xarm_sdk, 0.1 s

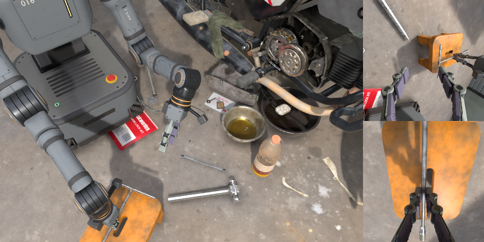R 647 -146 193, 1 0 -100, 84 54 1, 8. L 547 130 278, 25 -54 -81, 44 -68 59, 64. Camera 980 -93 1109, -48 31 -82, 57 82 -2
right.set_servo_cartesian([646.7, -145.7, 192.5, 179.5, 0.2, 122.7])
right.set_gripper_position(65)
left.set_servo_cartesian([547.2, 130.2, 278.4, 143.8, 3.8, 30.2])
left.set_gripper_position(512)

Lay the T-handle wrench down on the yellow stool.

right.set_servo_cartesian([646.3, -146.5, 186.6, 179.5, 0.1, 122.7])
right.set_gripper_position(1)
left.set_servo_cartesian([547.9, 130.0, 271.8, 143.7, 3.7, 30.2])
